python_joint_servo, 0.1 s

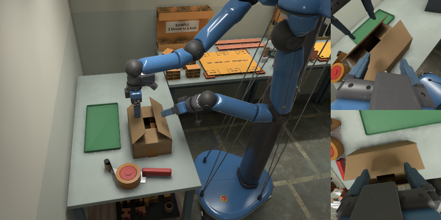R joints -28 48 50 0 -97 21, 623 68 196, 0 0 -100, 12 -99 0, 94. L joints -6 -18 125 23 -62 -54, 463 97 191, 64 -41 -64, -72 -62 -32, 81. Torso joints 789. Base. Camera 595 1050 1048, -9 -75 -66, -100 9 3
right.servo_j([-0.481, 0.832, 0.864, 0.002, -1.697, 0.362])
right.gripper.move(0.094)
left.servo_j([-0.110, -0.307, 2.177, 0.395, -1.087, -0.936])
left.gripper.move(0.081)
torso.move(0.789)
base.move(0.000, 0.000, 0.000)

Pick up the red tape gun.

right.servo_j([-0.480, 0.836, 0.854, 0.002, -1.691, 0.362])
left.servo_j([-0.041, -0.222, 2.191, 0.350, -1.266, -0.843])
left.gripper.move(0.056)
